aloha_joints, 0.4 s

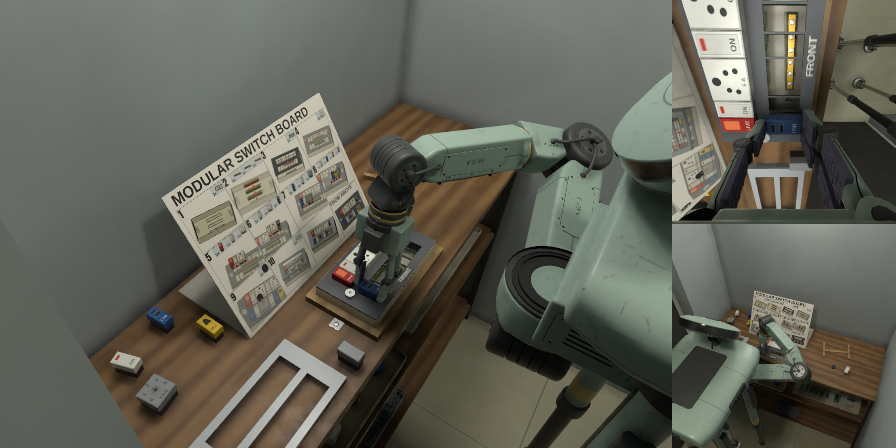R joints 85 100 -65 140 -60 89 149, 501 -17 878, 0 17 -98, -100 -1 0, 44. Torso joints 562. Base. Camera 235 497 1566, 41 -60 -69, -82 -57 1
[1.476, 1.742, -1.141, 2.437, -1.039, 1.557, 2.600, 0.36, 0.562, 0.000, 0.000, 0.000]

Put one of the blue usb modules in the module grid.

[1.477, 1.731, -1.181, 2.452, -1.074, 1.538, 2.600, 0.27, 0.561, 0.000, 0.000, 0.000]
